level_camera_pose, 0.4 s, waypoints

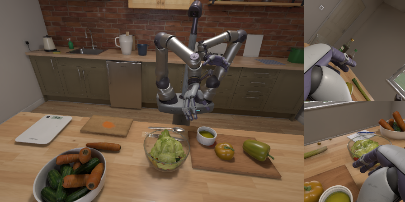R 250 393 613, 41 78 -47, -75 0 -66, 106, tips 16 -12 136, 28 115 137, 6 116 138, -18 116 134. L 388 234 899, -46 16 -87, -87 10 48, 106, tips 17 12 136, 28 -115 137, 5 -116 138, -18 -116 134. Camera 1436, 1 48 88, 100 -3 0
R562598403541578453425500434106t500500500i500500500m500500500r500500500 L597558475454516413413510548106t500500500i500500500m500500500r500500500

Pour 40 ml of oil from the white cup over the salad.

R568616395541578453425500434106
